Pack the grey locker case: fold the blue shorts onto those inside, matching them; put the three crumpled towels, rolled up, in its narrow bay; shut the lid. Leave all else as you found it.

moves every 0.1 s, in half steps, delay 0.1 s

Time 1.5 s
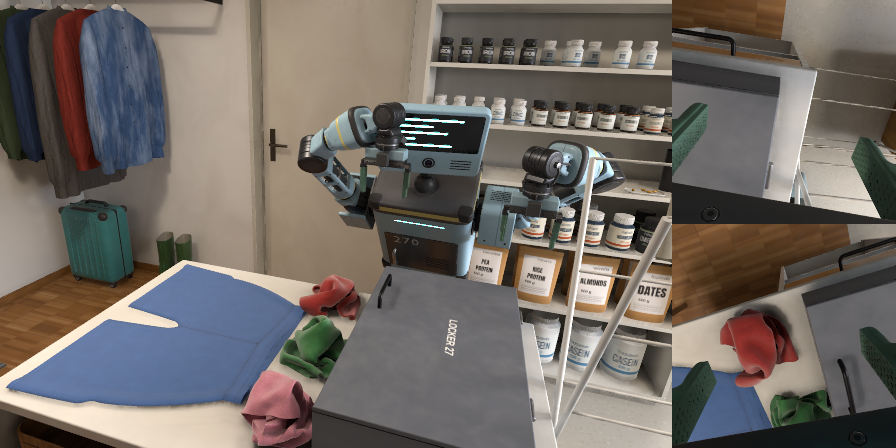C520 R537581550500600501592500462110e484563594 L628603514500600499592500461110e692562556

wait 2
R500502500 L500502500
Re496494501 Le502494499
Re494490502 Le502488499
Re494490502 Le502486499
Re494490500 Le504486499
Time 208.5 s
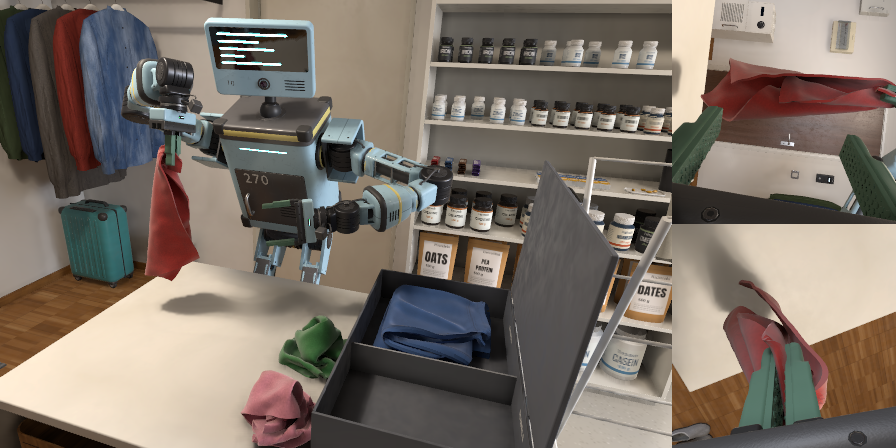C520 R400558520496598480462480410005e355529587 L454598522401510490488402515090e575577564

hold
hold
hold
hold
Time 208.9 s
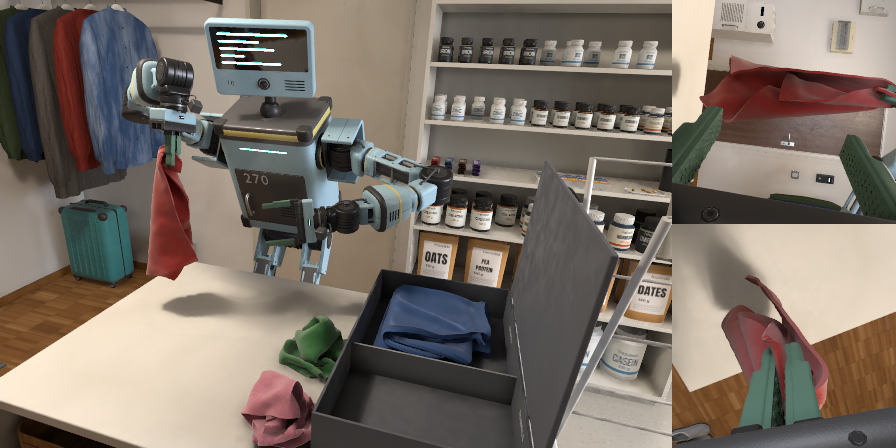C520 R400558520496598480462480410005e355529587 L454598522401510490488402515090e575577564

hold
hold
hold
hold
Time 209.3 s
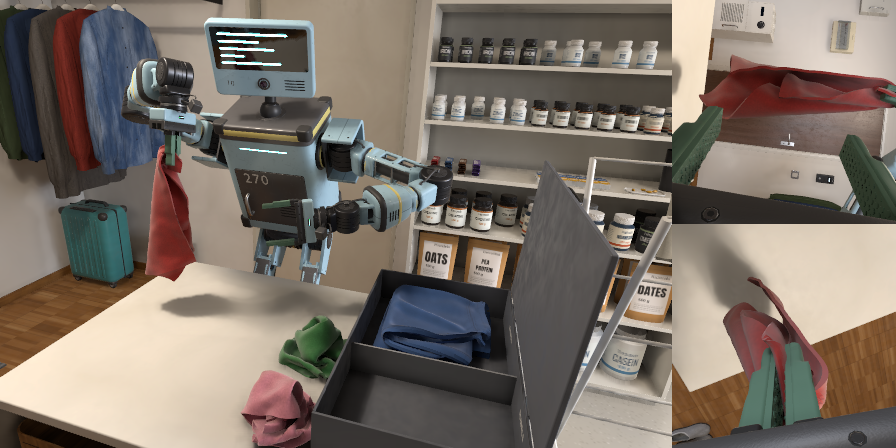C520 R400558520496598480462480410005e355529587 L454598522401510490488402515090e575577564

hold
hold
hold
hold
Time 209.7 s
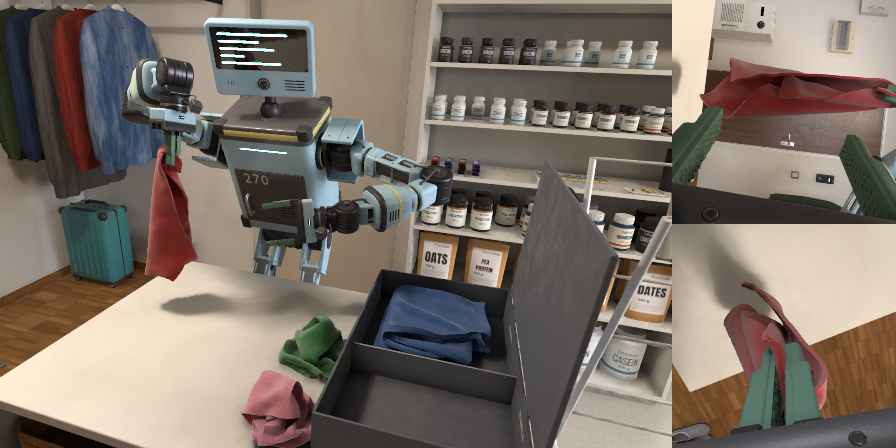C520 R400558520496598480462480410005e355529587 L454598522401510490488402515090e575577564

hold
hold
hold
hold
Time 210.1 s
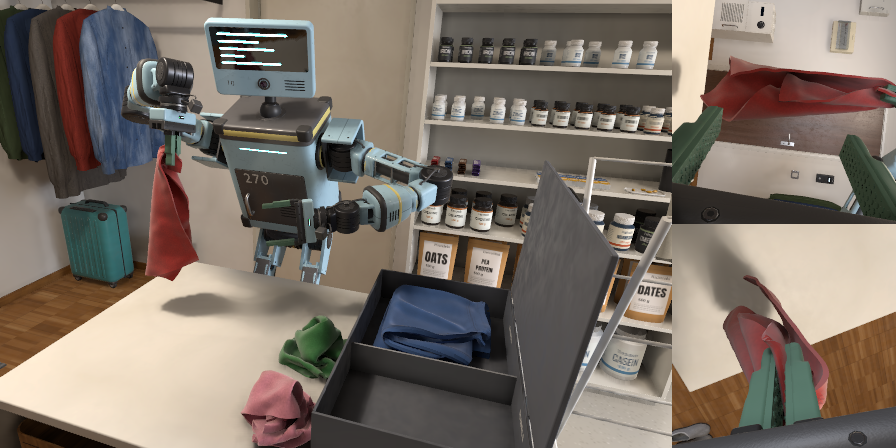C520 R400558520496598480462480410005e355529587 L454598522401510490488402515090e575577564

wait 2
L492502502491498499497
L483504506482494497495
L479504507480494496500
L479502507480494496497
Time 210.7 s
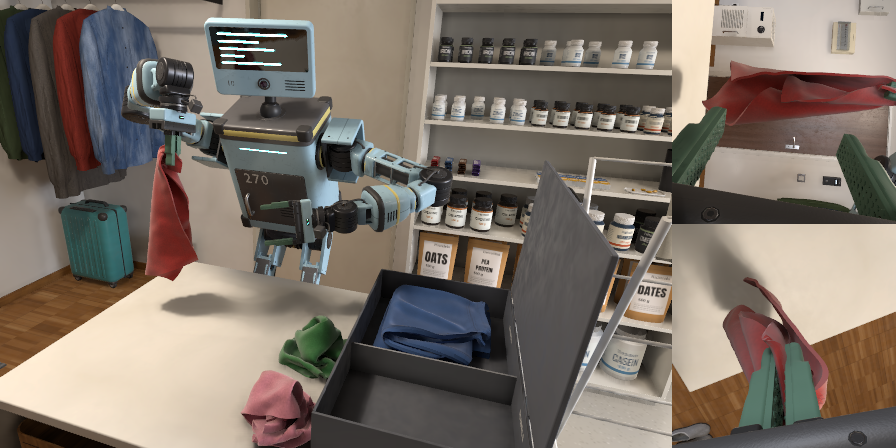C520 R400558520496598480462480410005e355529587 L453598522401510487487403521085e575578564

L479504507478492497500
L478504505477492495497
L477504507477492495500
L475504508475492495497
